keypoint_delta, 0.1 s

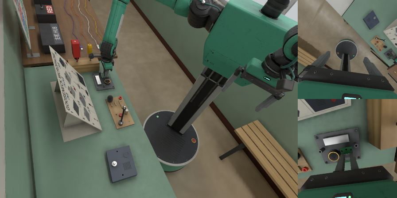R -92 817 834, -1 100 1, -41 -1 91, 17. L 396 331 341, 0 100 0, -85 0 52, 110. Base. Camera 866, 19 76 63, 97 -25 0

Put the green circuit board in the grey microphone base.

R500505501494500513508501483 L500500500 B500500500
